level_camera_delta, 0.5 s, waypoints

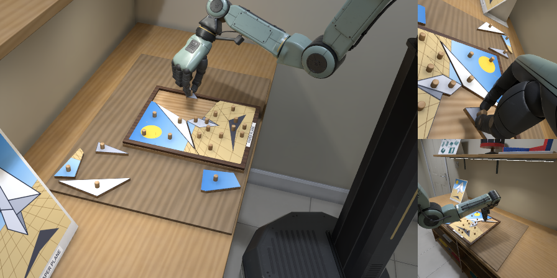R 8 802 1189, -1 100 1, -69 0 -72, 1, tips 20 40 149, 22 67 151, 8 52 81, -13 49 72. Base. Camera 895, 5 64 77, 100 -8 0

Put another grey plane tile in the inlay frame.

R502500454499425498499t501505499i501496498m500500500r500500500 B500500500
